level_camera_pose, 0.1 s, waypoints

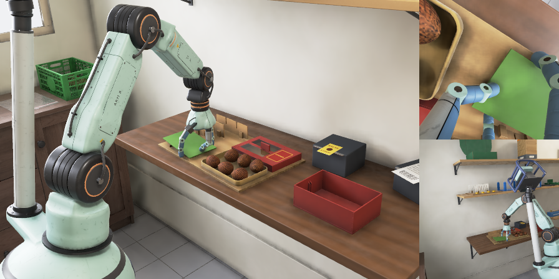R -57 652 1370, 0 100 0, -61 0 79, 84, tips 0 7 137, 62 35 148, -63 35 148. Base. Camera 675, -2 41 91, 100 5 0
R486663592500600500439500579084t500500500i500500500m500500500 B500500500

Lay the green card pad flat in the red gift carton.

R486659592500600500440499580070t500499501i494500501m506499502
